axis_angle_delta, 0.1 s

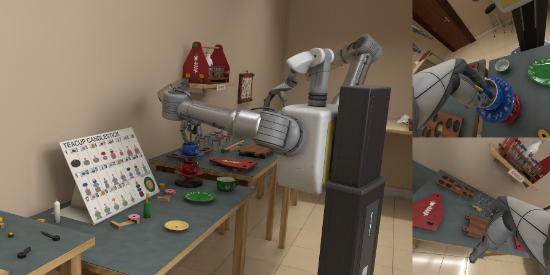R 503 -487 331, 0 0 -100, 100 0 0, 104, tips 9 -10 133, 25 112 135, 7 113 135, -11 113 131. L 654 -17 198, 0 0 -100, 70 72 0, 16, tips 16 -34 134, 26 -66 135, 7 -66 135, -11 -47 60. Base. Camera -584 1363 570, 63 -76 -19, -76 -64 5

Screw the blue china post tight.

right position: 0.0 -0.1 0.0; rotation: 0.67 -0.68 0.32 0.1
left position: -0.1 -0.2 -0.2; rotation: 0.01 0.02 -1.00 24.5; gripper: 0.1; thumb: 0.2 -3.1 -1.3; index: -0.3 1.4 -0.5; middle: -0.1 1.3 -0.6; ring: 0.0 0.0 0.0
base: 0.0 0.0 0.0
